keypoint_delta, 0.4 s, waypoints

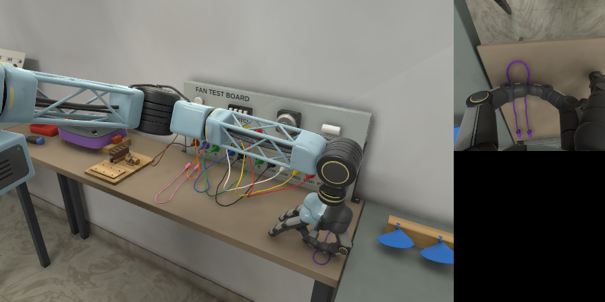R 248 597 636, 1 99 15, -81 -7 58, 0, tips 0 -13 157, 30 116 164, 0 5 160, -30 117 163. Camera 601, 1 45 89, 100 -2 0

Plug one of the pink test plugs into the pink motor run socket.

R494479483499500501499500501t500518488i500487509m500470476r500487509
